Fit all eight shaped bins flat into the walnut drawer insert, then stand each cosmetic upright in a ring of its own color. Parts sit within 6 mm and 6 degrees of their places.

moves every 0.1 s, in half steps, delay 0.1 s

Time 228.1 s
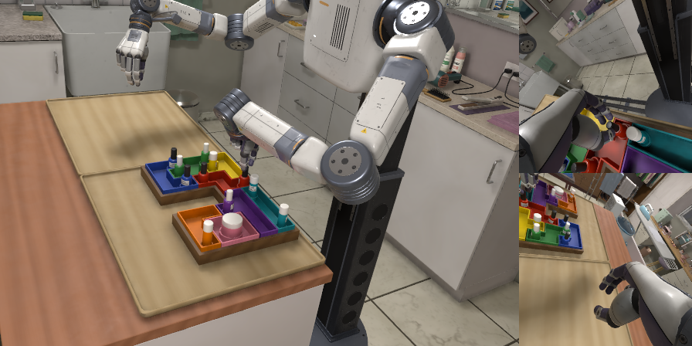C530 R423629599500600500486500401028t515525624i524569625m506569625r490540566l479539560e494601657 L508652531501600505473505404016t515468624i524438625m506437625r490457556l478458551e553607449

L525440457i500481500m500481500r500502507l501502506
L538454431498500501500r500501504
L549470415r500499503l500500503
L552480410498500500500r500500502l500500502
L552484410r500500502l500500502
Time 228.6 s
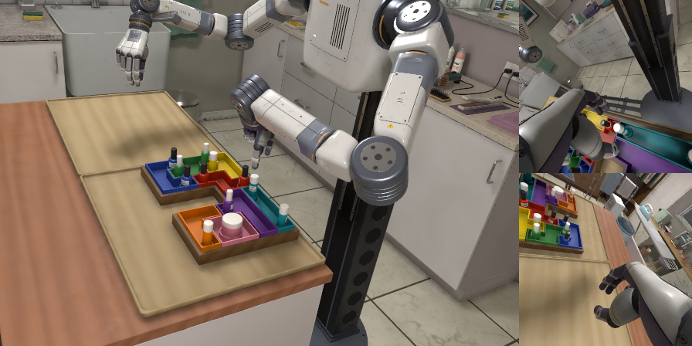C530 R423629599500600500486500401028t515525624i524569625m506569625r490540566l479539560e494601657 L517639515500600504473503404060t515491624i524416625m506415625r490458563l478460557e562598437

L550484410496500499500
L550484412r500501501
L551484412r500501501
L552484408498500500500l501501501
L550484410496500499500r500500501
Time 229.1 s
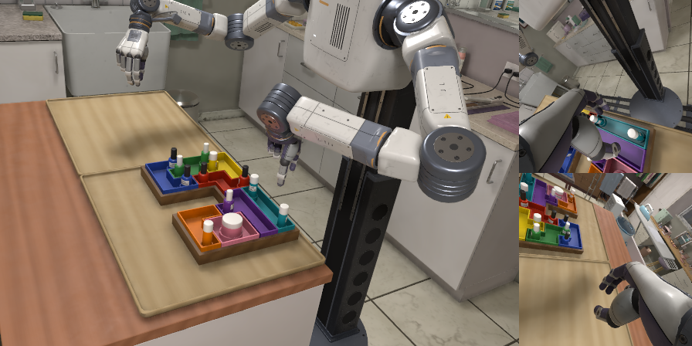C530 R423629599500600500486500401028t515525624i524569625m506569625r490540566l479539560e494601657 L530635491500600502473502404061t515491624i524416625m506415625r490460565l478460559e586586425

L546484417r500500501
L538488433
L527492451498500500500
L515496473
L504498491
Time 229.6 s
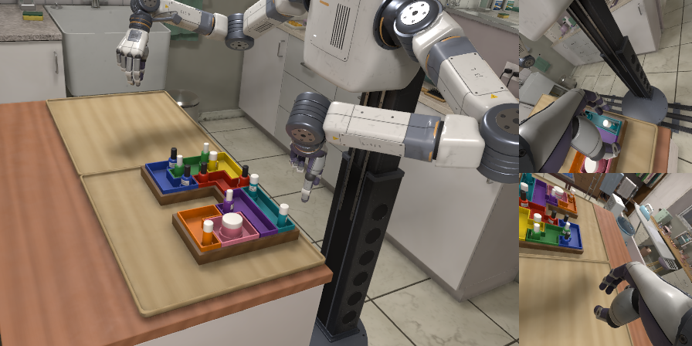C530 R423629599500600500486500401028t515525624i524569625m506569625r490540566l479539560e494601657 L541631473500600500473500404061t515491624i524416625m506415625r490460566l479461560e604572422

hold
hold
hold
hold
hold
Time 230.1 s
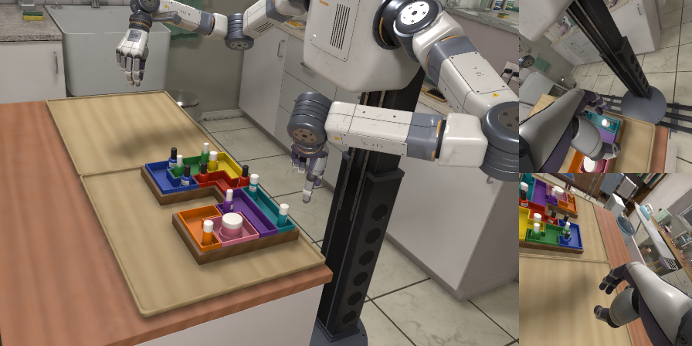C530 R423629599500600500486500401028t515525624i524569625m506569625r490540566l479539560e494601657 L541631472500600499473499404061t515491624i524416625m506415625r490460566l479461560e605571422

hold
hold
hold
hold
hold
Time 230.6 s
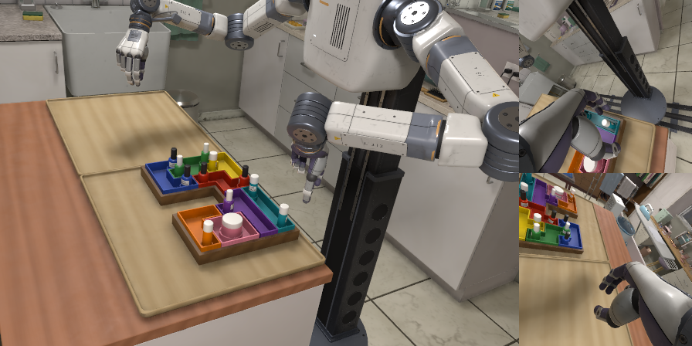C530 R423629599500600500486500401028t515525624i524569625m506569625r490540566l479539560e494601657 L541631472500600499473499404061t515491624i524416625m506415625r490460566l479461560e605571422

done
